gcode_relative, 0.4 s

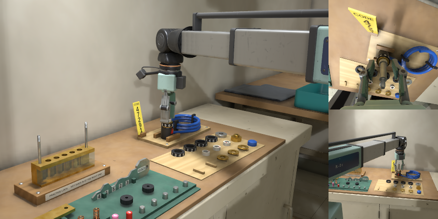R 829 -328 80, 0 0 -100, 31 -95 0, 45. Base. Camera 159 579 412, 58 -77 -27, -79 -61 4

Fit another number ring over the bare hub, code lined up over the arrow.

G91 G1 X-34.8 Y-6.1 Z18.3 A-0.1 B-0.1 C11.2 S45.1
